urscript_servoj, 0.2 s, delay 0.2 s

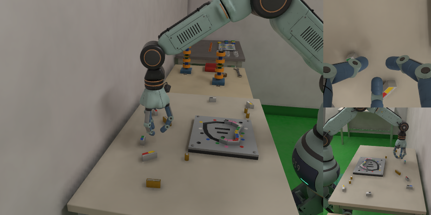R joints 5 33 80 0 58 -124, 551 -53 63, -2 -2 -100, -49 87 0, 29, tips 0 -23 147, 19 11 147, -19 11 146. Torso joints 231. Base. Camera 574 731 484, -5 -91 -40, -100 5 0
servoj([0.0869, 0.5828, 1.3996, -0.0031, 1.0113, -2.1621])
rq_move(203)
set_thumb([0.000, -0.023, 0.147])
set_index([0.019, 0.011, 0.147])
set_middle([-0.019, 0.011, 0.146])
set_torso([0.231])
set_base([0.000, 0.000, 0.0000])

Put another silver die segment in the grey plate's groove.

servoj([0.0942, 0.7115, 1.1860, 0.0108, 1.0815, -2.5480])
rq_move(202)
